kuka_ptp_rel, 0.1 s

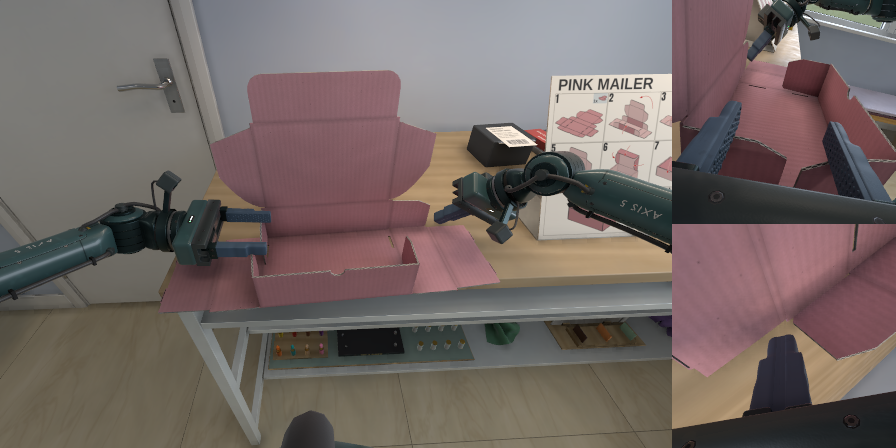R joints 71 59 -77 90 -86 47 -149, 584 -251 32, 47 48 -74, -3 85 53, 0. L joints 67 47 -84 81 -10 55 -104, 508 89 80, 0 -100 -9, -100 0 -1, 68. Torso joints 344. Base. Head -4 40. Camera 112 -7 422, 76 -5 -64, -7 -100 0

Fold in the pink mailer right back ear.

R: PTP_REL {A1 -0.01, A2 -0.37, A3 0.02, A4 0.11, A5 -0.30, A6 -0.21, A7 0.49}
L: PTP_REL {A1 0.06, A2 0.09, A3 -0.02, A4 0.28, A5 -0.06, A6 -0.21, A7 0.06}
L: GRIP(68.1)
